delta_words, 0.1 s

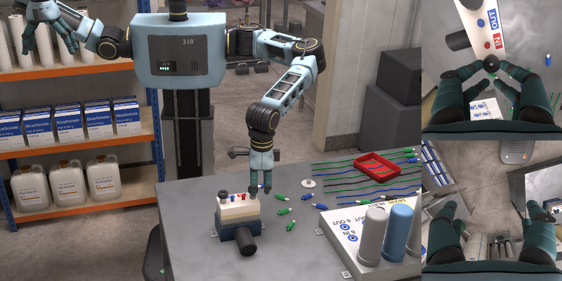R -457 418 1253, 0 100 0, 100 0 -3, 112, tips 19 -66 131, 19 66 131, -19 66 131, -19 -66 131. L 121 763 1048, 0 100 0, 5 0 100, 22, tips 19 19 130, 19 -20 131, -19 -11 129, -19 11 129. Base. Camera 908, -1 50 87, 100 2 0

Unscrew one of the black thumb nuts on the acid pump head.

R right 0 tipaway 0r500500500 L right 0 tipaway 0 close 15t500494499i500511497m500503499r500497499 B500500500
